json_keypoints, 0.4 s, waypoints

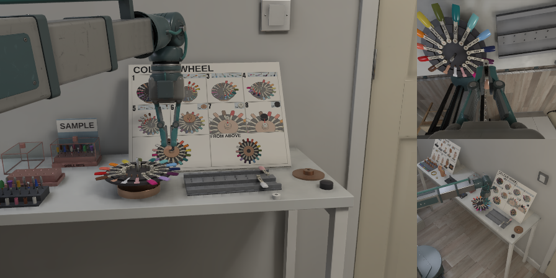R 637 -311 120, -8 0 -100, -6 -100 0, 6. Base. Camera -156 -327 323, 96 -9 -25, -9 -100 -1
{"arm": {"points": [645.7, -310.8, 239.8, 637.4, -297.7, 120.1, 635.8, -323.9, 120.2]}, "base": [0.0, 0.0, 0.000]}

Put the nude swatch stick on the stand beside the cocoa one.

{"arm": {"points": [622.1, -218.4, 213.6, 619.8, -201.5, 94.2, 604.9, -220.1, 94.3]}}
